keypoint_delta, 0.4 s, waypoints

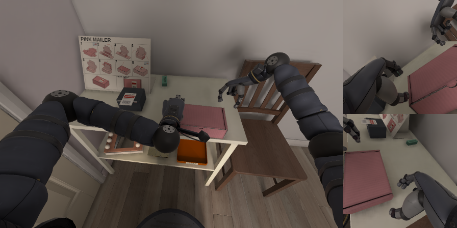R 265 415 463, -17 93 -33, -65 15 75, 61, tips 15 9 125, 24 85 126, 6 85 125, -10 40 66, -22 39 60. L 31 399 386, 8 81 58, -13 59 -80, 50, tips 15 -14 124, 24 -79 125, 6 -79 125, -10 -40 66, -21 -39 59. Base. Head 6 47. Camera 1273, 0 73 68, 100 0 0

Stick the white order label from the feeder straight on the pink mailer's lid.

R511488499498501504504499498t500501500i500500500m500500500r500500499l500500500 L447508493501481543491453531t500499500i500500500m500500500r500500500l500500500 B500500500 E500500
